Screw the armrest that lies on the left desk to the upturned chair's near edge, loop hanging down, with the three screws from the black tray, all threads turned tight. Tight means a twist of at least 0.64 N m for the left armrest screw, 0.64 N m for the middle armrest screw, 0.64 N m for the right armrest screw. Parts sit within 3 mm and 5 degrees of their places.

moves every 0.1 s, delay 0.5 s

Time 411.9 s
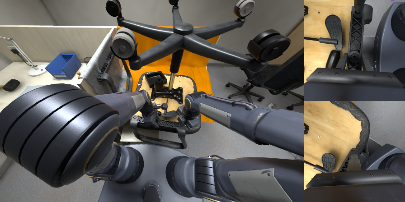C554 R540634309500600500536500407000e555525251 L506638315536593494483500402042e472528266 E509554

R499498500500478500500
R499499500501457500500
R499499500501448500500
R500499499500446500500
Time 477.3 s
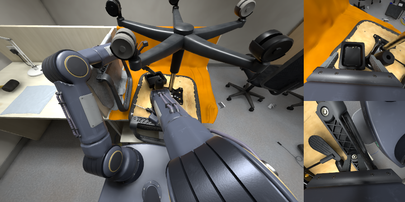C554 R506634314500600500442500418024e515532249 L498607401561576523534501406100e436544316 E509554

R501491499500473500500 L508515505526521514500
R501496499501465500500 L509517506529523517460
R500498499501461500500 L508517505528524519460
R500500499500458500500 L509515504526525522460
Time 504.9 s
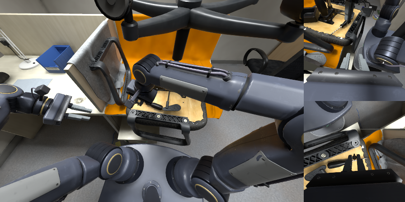C554 R480599323480597514405477523014e553528271 L430596306576564508511500401026e413544229 E509554

R493506496497473494500
R496509497498483497500
R499511498499491498500
R500513499500496499500
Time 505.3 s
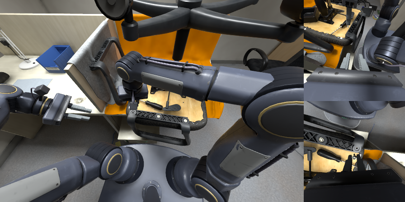C554 R475600321492600505407495464014e545530280 L430596306576564508511500401026e413544229 E509554

R500511499500498500500
hold
hold
hold
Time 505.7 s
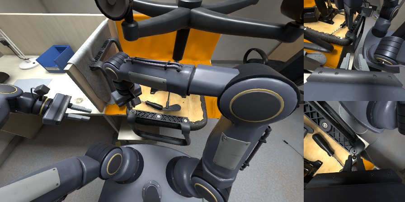C554 R472604320500600500424500434014e541533285 L430596306576564508511500401026e413544229 E509554

hold
hold
hold
hold
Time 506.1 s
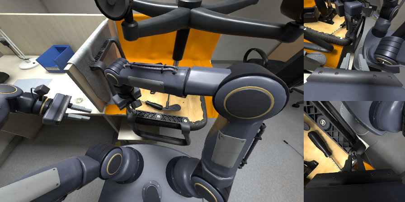C554 R472607320500600500426500432014e541533286 L430596306576564508511500401026e413544229 E509554

hold
hold
hold
hold
R502500500 L502499500
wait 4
R501501500
R501503500
R501503500
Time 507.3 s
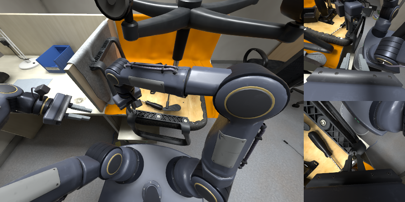C554 R472608320500600500426500432014e541533286 L430596306576564508511500401026e413544229 E509554

R500503500
hold
R501501499
R502501499
R501501499
R501501499
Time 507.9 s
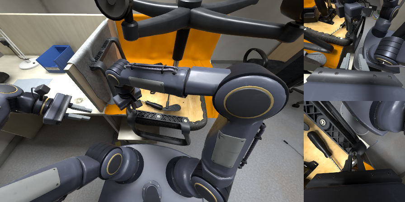C554 R472609320500600500426500432014e541534286 L430596306576564508511500401026e413544229 E509554

R501502499
R501503499
R501504499
R501504500
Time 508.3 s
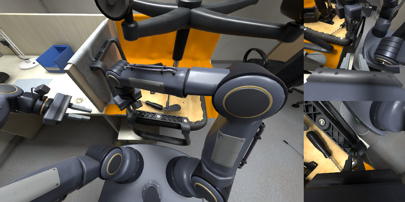C554 R472610320500600500426500432014e541534286 L430596306576564508511500401026e413544229 E509554

R500504500
R500504500
R501504500
R501503499
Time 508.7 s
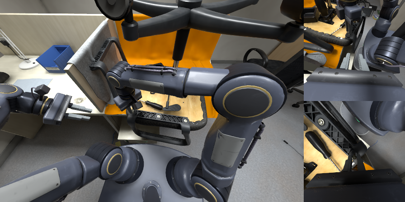C554 R472611320500600500426500432014e541534286 L430596306576564508511500401026e413544229 E509554

R501503499
R501503499
R501502500
R501502500
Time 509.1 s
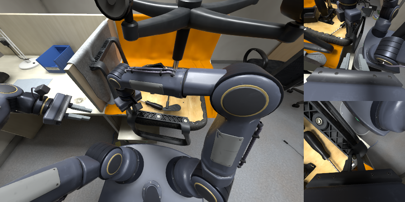C554 R472613320500600500426500432014e540534287 L430596306576564508511500401026e413544229 E509554

hold
R501499500
hold
hold
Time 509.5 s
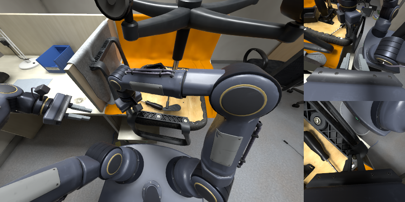C554 R472614320500600500426500432014e540534287 L430596306576564508511500401026e413544229 E509554

hold
hold
hold
hold
R500500499
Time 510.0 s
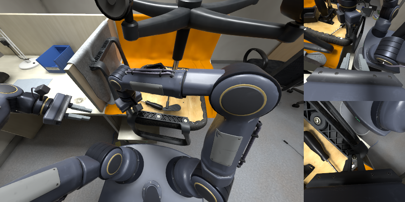C554 R472614320500600500426500432014e540534287 L430596306576564508511500401026e413544229 E509554

hold
R500500500
hold
R502500500
hold
R502500499
hold
R501500498
hold
